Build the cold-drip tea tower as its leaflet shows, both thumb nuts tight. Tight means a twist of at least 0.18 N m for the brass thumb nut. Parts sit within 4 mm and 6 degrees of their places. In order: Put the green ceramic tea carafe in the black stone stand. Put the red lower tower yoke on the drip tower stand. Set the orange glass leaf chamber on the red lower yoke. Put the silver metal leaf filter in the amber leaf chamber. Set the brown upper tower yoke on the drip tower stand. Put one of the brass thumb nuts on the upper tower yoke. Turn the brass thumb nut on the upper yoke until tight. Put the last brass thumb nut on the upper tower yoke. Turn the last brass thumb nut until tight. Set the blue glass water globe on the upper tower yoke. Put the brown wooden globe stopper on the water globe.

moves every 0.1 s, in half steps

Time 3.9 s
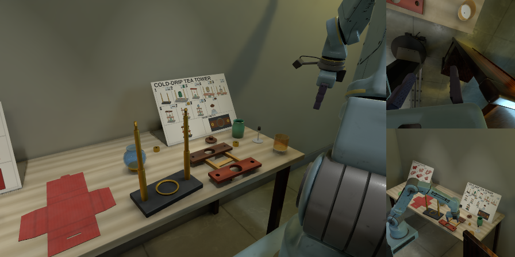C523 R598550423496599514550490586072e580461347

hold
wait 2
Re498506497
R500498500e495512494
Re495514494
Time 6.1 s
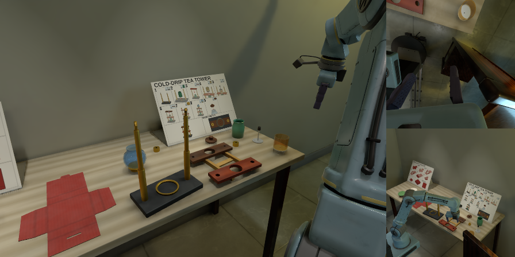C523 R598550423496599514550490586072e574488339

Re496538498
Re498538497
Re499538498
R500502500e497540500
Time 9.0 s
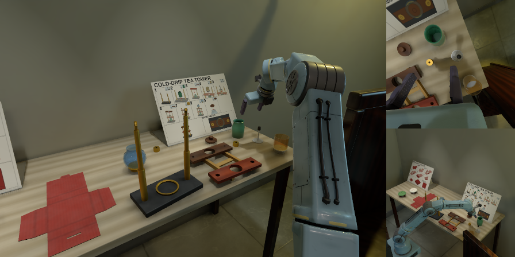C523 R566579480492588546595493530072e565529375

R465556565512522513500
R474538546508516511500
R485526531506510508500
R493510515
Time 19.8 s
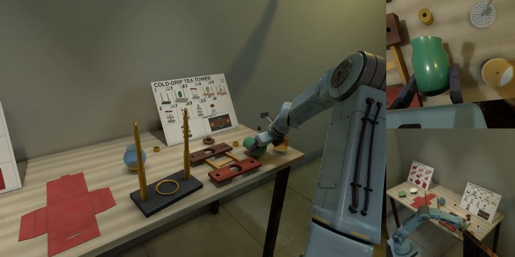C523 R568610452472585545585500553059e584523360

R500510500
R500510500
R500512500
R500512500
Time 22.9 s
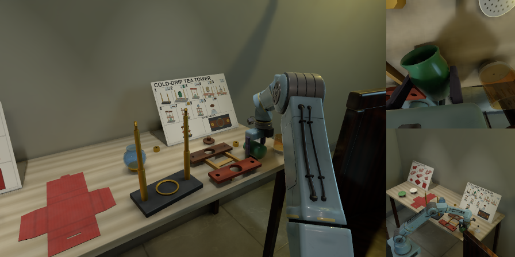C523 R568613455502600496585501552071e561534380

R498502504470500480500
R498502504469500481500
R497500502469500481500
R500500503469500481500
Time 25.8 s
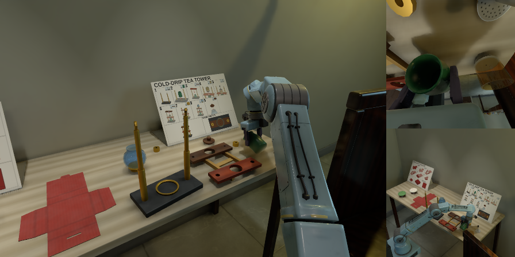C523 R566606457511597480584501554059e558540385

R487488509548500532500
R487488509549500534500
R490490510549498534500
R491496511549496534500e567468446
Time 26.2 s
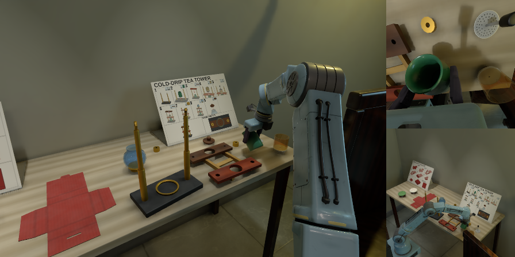C523 R562603460484597520584502555059e568527372

R490498510551498532500e578482451
R490500510549498531500
R491500509547498530500
R493504507544498530500e609534473
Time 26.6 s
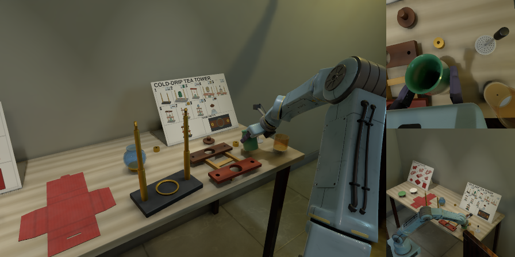C523 R560603462463577552583501556059e586526363

R495506506542498527500e618556479
R496504505534498520500e610566485
R500502503526500516500
R498500501514500509500
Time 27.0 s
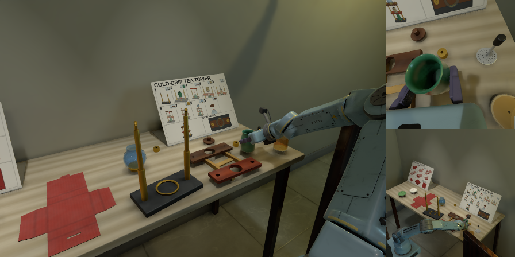C523 R559604463452555569582500557059e608538360

hold
hold
hold
hold
R500504500
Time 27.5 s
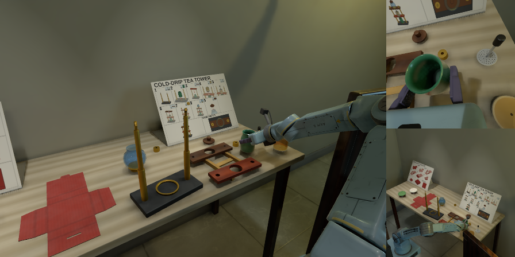C523 R559604463452553570582500557059e611541359

R500508500
R500510500
R502508499
R502508499
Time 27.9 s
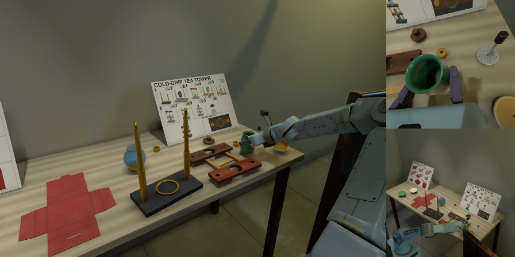C523 R559606463451553570582500557059e611542360

R500510500
R500512500
R500510500
R500500500
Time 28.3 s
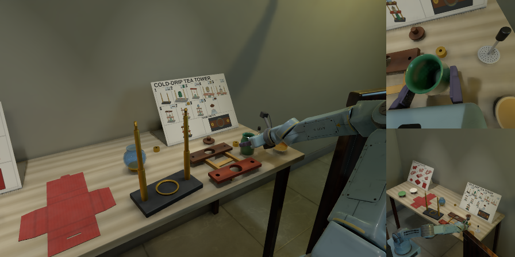C523 R559608463451552570582500557059e612544361

hold
hold
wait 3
R500500500500500500513
hold
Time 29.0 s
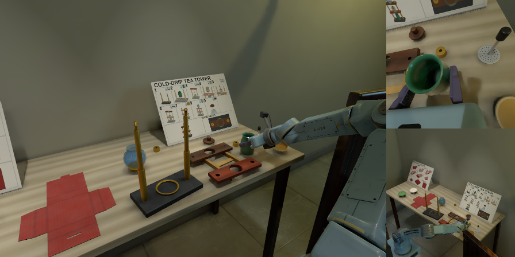C523 R559608463451553570582500557061e612543361

hold
hold
hold
hold
R504500502
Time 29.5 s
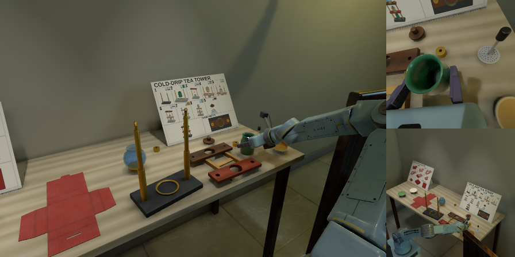C523 R559608463451553570582500557072e612543361

R507500503497502500500
R507500500493504497500
R503498498488508497500
R502496496481514494500
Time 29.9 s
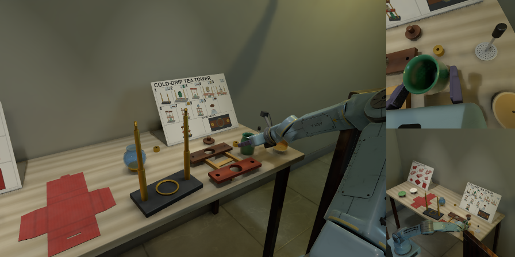C523 R560608463454557568584502554072e607539361

R504492495474518492500
R504488492473520490500
R506486491473522490500
R506486491476524490500
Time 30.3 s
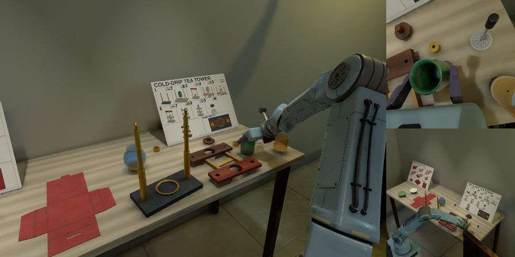C523 R562605462470574560592506538072e583524362

R503486490475526489500
R502486489476526488500e399476504
R500484490479526488500e414484503
R501490492482522488500e431492503
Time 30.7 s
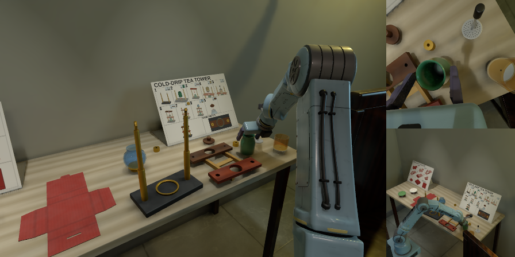C523 R562602459488585551598503519072e562518363

R499492496489514491500e451498504
R500496497494508495500e474500502
hold
hold
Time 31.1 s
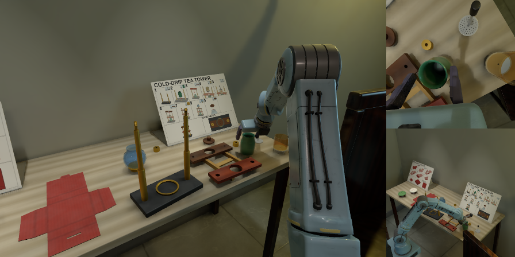C523 R562601459493587548599500514072e555518363

R496502501500500500483
R490502500500500500460
R493500500500500500460
R497500500500500500460
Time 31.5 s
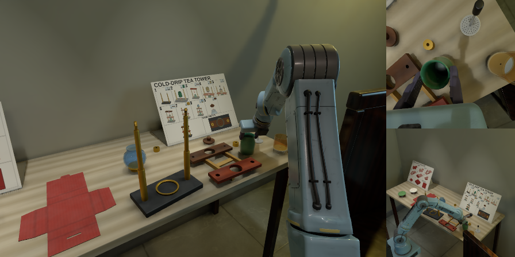C523 R561601459493587548599500514052e555518363

R500500500500500500490
R500502500500500500490
R500502500500500500490
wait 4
R500486500
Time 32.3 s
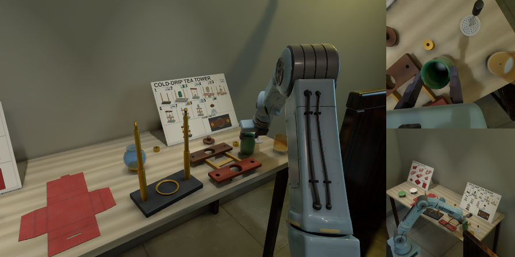C523 R561601459493587548599500514051e555517363

R500468500
R500436500500496500500
R500412500500494500500
R499394498500492500500
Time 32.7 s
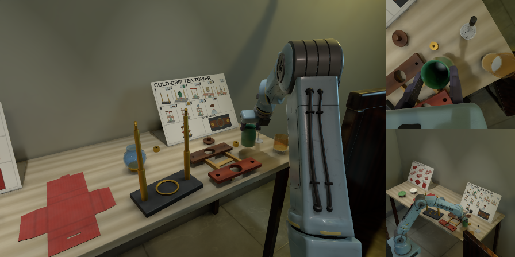C523 R561591459492587548599500516051e554515359

R498392497497490500500
R497392492497488500500
R490396483499486498500
R478408456499486498500
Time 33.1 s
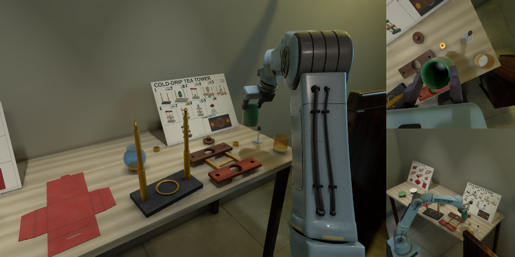C523 R559565457488588546597499526051e553511353

R468428432498484501500
R459456413498484501500
R454480405497486500500
R450498400497486500500
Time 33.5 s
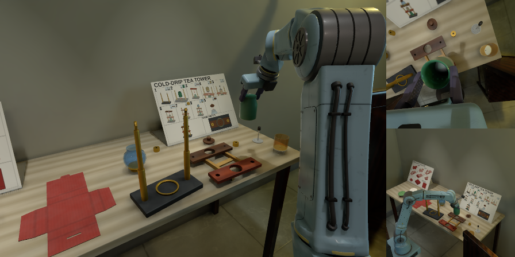C523 R552554442484589544593500536051e551504336

R452508399498488501500
R449514399498488501500
R447516400500488500500
R445516407500488500500
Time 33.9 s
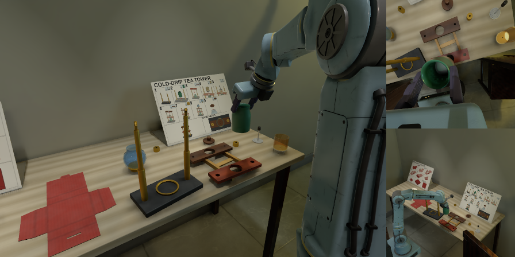C523 R540556417480589541589499545051e550499315

R437514410498488501500
R424512419498486501500
R415510433498486501500
R403508452500486500500
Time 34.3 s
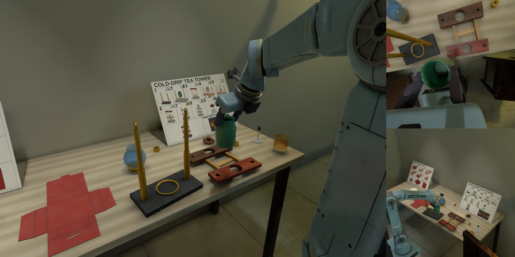C523 R524559399475589539584500554051e550499300

R394506470500486500500
R393506491500486503500
R391510507500486503500
R397528511501486502500
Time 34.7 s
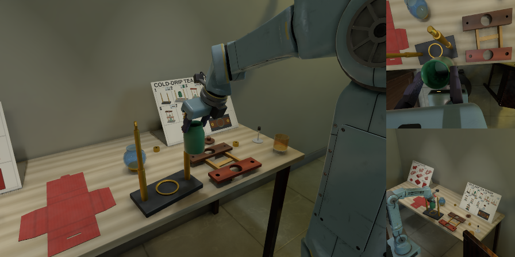C523 R503561395471589536579500562051e547499304

R405550512501486502500
R427572511502484503500
R447590509502484503500
R469598505501486502500
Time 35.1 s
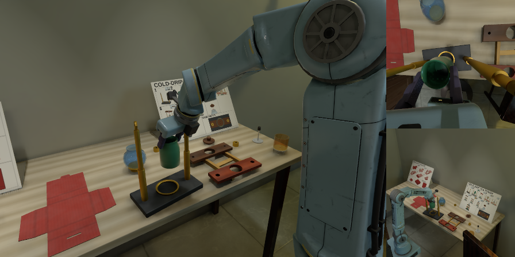C523 R484576398466588534571500571051e543500318

R482594503501488502500
R494568502501492502500e496508545
R500544500
R503520500500498500500
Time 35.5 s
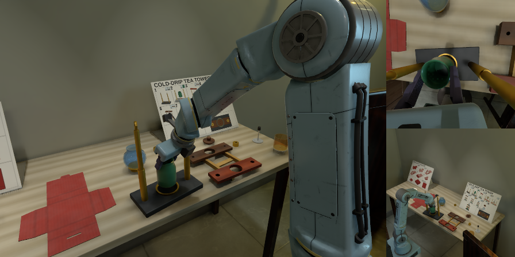C523 R481592398463587532566500575051e541502327

R500506500
hold
hold
hold
R500502500
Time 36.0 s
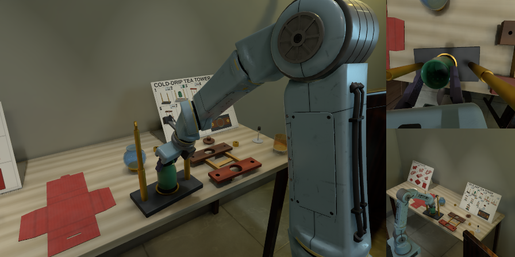C523 R481593398463587532566500575051e541502328

R500506500
R500510500
R500510500
R500508500
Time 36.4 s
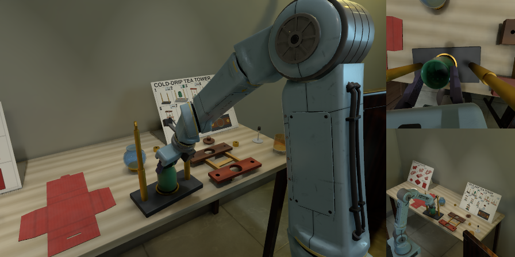C523 R481595398463587532566500575051e540502329

R500508500
R500508500
R500508500
R500508500
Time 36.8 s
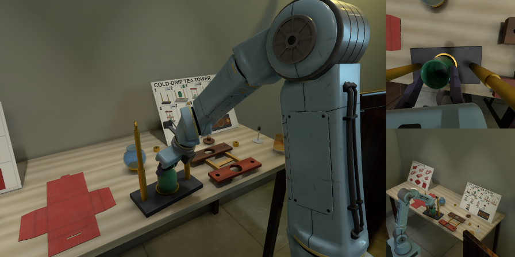C523 R481596398463587532566500576051e540502330

R500508500
R500500500
hold
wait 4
R500500500500500500514
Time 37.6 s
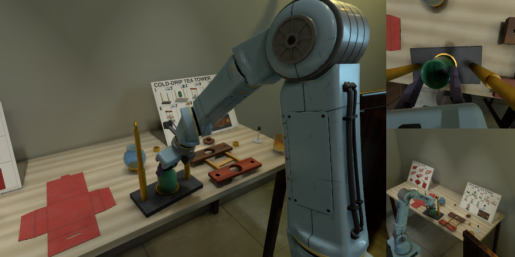C523 R481597398463587532566500575051e540502330

hold
hold
hold
hold
hold
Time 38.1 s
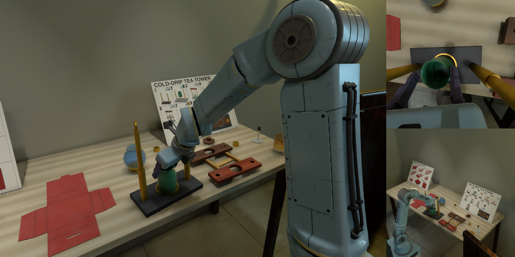C523 R481597398463587532566500575065e540502330

R504490499
R512478496500500500507
R521456488500496497500
R526436481500490493500
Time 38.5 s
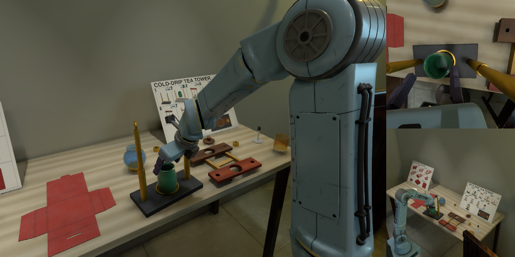C523 R484591397464588532565499576072e542501325

R535418480501478484500
R542414487502466476500
R562426504501460474500
R582444522501458474500
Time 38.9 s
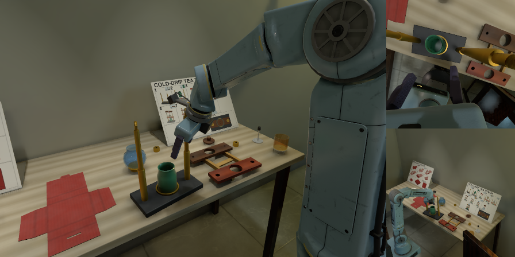C523 R496572395471593524540489591072e545499314

R593466536500458476500
R596482544497458475500
R596506554497458475500
R587528558496456478500
